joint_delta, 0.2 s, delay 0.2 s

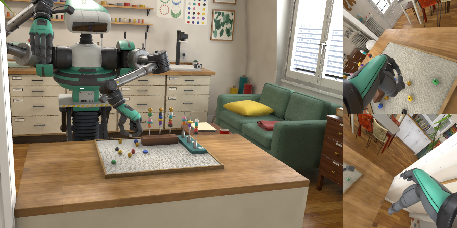R joints 111 41 -69 87 -107 96 -138, 575 -176 423, 0 0 -100, 100 0 0, 96, tips 15 -12 123, 21 106 124, 4 106 125, -13 107 122, -28 104 102. L joints 101 23 -108 85 65 -95 124, 578 133 105, 1 0 -100, -49 -87 -1, 2, tips 18 -34 106, 19 -57 108, 7 -44 66, -10 -40 58, -21 -40 53. Torso joints 286. Base. Camera 1923 -144 563, -92 30 -25, 30 95 5

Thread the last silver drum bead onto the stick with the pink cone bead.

R501499500499500500499500 L588679535685535409489498t500497499i501503499m500500499r499498499l500499499
